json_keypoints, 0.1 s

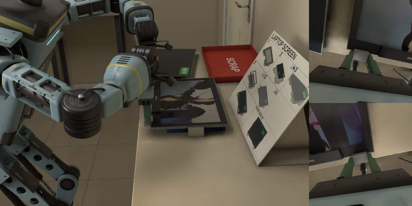R 479 -167 55, 0 0 -100, 0 -100 0, 41. L 480 134 53, 1 0 -100, 0 -100 0, 41. Base. Camera 539 -1261 657, -3 89 -45, 100 1 -5
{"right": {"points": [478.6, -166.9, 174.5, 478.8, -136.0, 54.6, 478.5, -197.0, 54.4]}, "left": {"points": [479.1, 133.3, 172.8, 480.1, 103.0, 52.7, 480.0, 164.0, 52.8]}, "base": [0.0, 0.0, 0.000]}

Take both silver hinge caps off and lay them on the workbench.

{"right": {"points": [478.5, -167.9, 182.5, 478.7, -141.9, 62.6, 478.5, -193.1, 62.4]}, "left": {"points": [479.1, 133.1, 181.3, 480.0, 106.9, 61.4, 480.0, 158.3, 61.2]}, "base": [-0.1, 0.0, 0.000]}
